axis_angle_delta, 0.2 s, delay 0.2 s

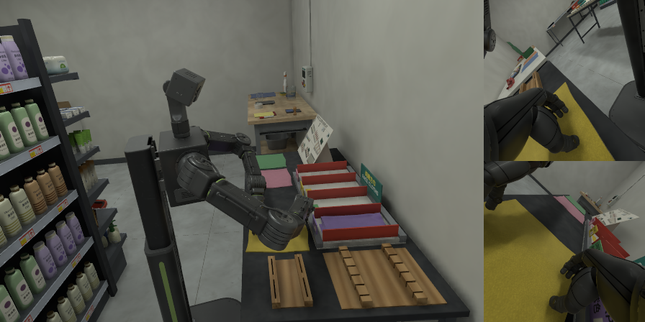R 466 -87 20, 0 3 -100, 32 95 3, 40, tips 13 13 104, 18 66 106, 3 66 106, -10 66 102, -23 67 91. L 291 -29 22, -1 -1 -100, 31 95 -2, 40, tips 12 -13 104, 18 -66 105, 3 -66 105, -11 -66 102, -23 -68 92. Base. Camera 53 -1116 782, 18 91 -37, 97 -23 -10

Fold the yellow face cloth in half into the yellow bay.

right position: 0.0 -0.1 -1.2; rotation: -0.37 -0.73 -0.58 0.1; thumb: 0.0 0.0 0.0; index: 0.0 0.0 0.0; middle: 0.0 0.0 0.0; ring: 0.0 -0.1 0.0; little: 0.0 0.0 0.0
left position: 0.0 0.1 -1.2; rotation: 0.46 -0.76 0.47 0.1; gripper: 4.1; thumb: 0.0 0.0 0.0; index: 0.0 0.0 0.0; middle: 0.0 0.0 0.0; ring: 0.0 0.0 0.0; little: 0.0 0.0 0.0
base: 0.0 0.0 0.0
